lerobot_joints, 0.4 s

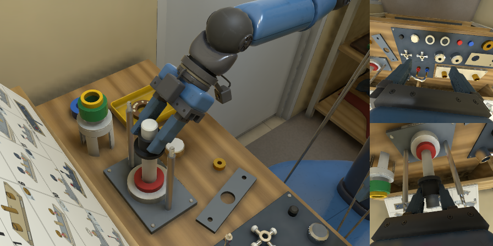R joints -12 17 85 -5 -58 7, 689 -109 159, 70 7 -71, -10 100 0, 39. L joints 1 0 123 0 -107 -1, 467 221 184, 28 0 -96, 0 100 0, 94. Torso joints 757. Base. Camera 916 297 703, -41 -54 -73, -84 54 6
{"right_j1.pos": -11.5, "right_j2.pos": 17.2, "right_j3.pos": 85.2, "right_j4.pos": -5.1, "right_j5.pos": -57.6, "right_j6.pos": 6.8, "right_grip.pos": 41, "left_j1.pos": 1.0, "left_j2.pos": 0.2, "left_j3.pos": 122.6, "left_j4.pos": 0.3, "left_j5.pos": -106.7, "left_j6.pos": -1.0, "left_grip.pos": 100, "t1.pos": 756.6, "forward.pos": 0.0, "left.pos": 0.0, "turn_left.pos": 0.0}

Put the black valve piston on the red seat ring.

{"right_j1.pos": -11.6, "right_j2.pos": 17.1, "right_j3.pos": 73.5, "right_j4.pos": -6.0, "right_j5.pos": -45.8, "right_j6.pos": 8.4, "right_grip.pos": 29, "left_j1.pos": 1.0, "left_j2.pos": 0.2, "left_j3.pos": 122.6, "left_j4.pos": 0.3, "left_j5.pos": -106.7, "left_j6.pos": -1.0, "left_grip.pos": 100, "t1.pos": 756.6, "forward.pos": -0.1, "left.pos": 0.0, "turn_left.pos": 0.0}
